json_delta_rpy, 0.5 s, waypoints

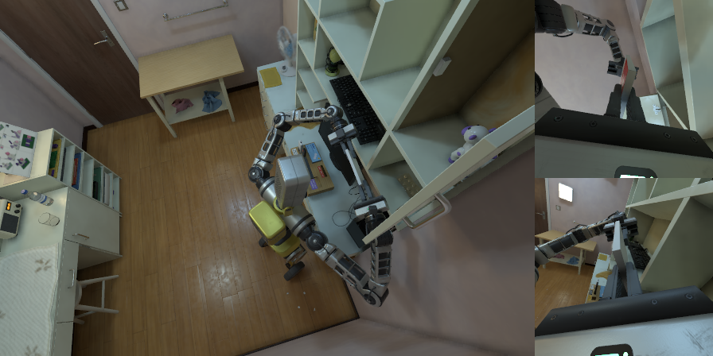R 279 -194 730, 50 87 -3, 74 -41 53, 11. L 330 -82 744, -39 -91 -16, 74 -41 53, 10. Base. Camera -207 -332 1632, 22 39 -89, 79 -61 -8

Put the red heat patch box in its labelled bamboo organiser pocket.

{"right": {"position": {"x": 0.0, "y": 0.0, "z": 0.2}, "rotation": {"roll": 0.4, "pitch": 0.1, "yaw": -0.1}, "grip": 0.29}, "left": {"position": {"x": 0.0, "y": 0.5, "z": 0.1}, "rotation": {"roll": -0.7, "pitch": 0.2, "yaw": 0.0}, "grip": 0.08}}
